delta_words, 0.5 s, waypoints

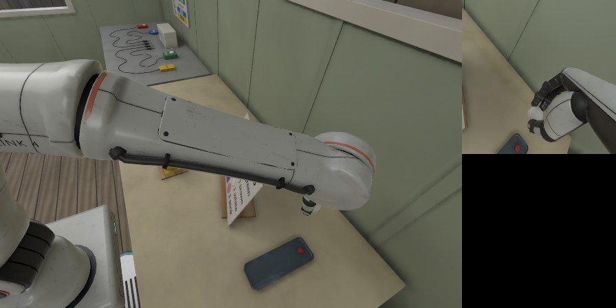R 229 467 281, 2 100 -1, 71 -1 70, 30, tips 22 40 177, 34 90 178, 8 92 178, -14 60 80, -31 59 73. Base. Camera 625, 3 72 69, 100 -4 0

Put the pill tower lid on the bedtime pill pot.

R left 99 up 93 away 62 ccw 26 tipleft 1 close 15t501513497i499493498m500494498r499501500l501500500 B500500500
